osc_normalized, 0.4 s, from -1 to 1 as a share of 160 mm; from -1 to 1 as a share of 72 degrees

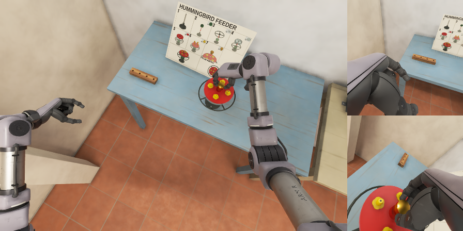R 592 -285 180, 0 0 -100, 61 79 0, 25, tips 15 25 124, 22 66 125, 5 65 125, -11 40 61, -27 38 56. L 520 331 227, -9 -62 -78, -99 0 11, 31, tips 15 -15 125, 23 -79 126, 5 -43 74, -11 -40 66, -27 -38 59. Base. Camera 215 -8 855, 36 -5 -93, -15 -99 0

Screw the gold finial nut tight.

[0.008, 0.000, -0.001, 0.002, 0.001, -0.648, 0.80, 0.004, 0.032, -0.006, 0.000, -0.014, -0.001, 0.000, -0.014, -0.001, 0.000, 0.006, -0.020, 0.000, 0.006, -0.011, 0.000, 0.000, 0.000, 0.000, 0.000, 0.000, 0.34, 0.000, 0.000, 0.000, 0.000, 0.000, 0.000, 0.000, 0.000, 0.000, 0.000, 0.000, 0.000, 0.000, 0.000, 0.000, 0.000, 0.000, 0.000]
